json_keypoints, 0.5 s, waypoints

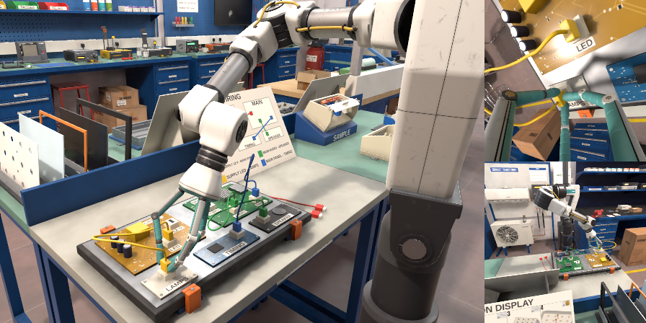R 413 88 920, 16 48 -86, -94 -19 -28, 10, tips 0 -17 198, 1 1 194, -14 8 198. Base. Camera 35 580 1377, 39 -84 -37, -90 -43 2
{"arm": {"points": [393.2, 31.1, 1023.9, 426.5, 91.3, 924.5, 398.6, 85.7, 916.1], "thumb": [0.0, -16.7, 197.6], "index": [0.9, 0.8, 194.1], "middle": [-14.0, 7.6, 198.0]}, "base": [0.0, 0.0, 0.000]}

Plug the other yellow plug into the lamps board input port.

{"arm": {"points": [398.5, 48.2, 1033.2, 429.0, 92.8, 924.9, 398.4, 85.8, 918.1], "thumb": [0.0, -17.7, 197.6], "index": [2.7, 1.7, 194.2], "middle": [-15.5, 8.0, 198.2]}, "base": [0.0, 0.1, 0.000]}
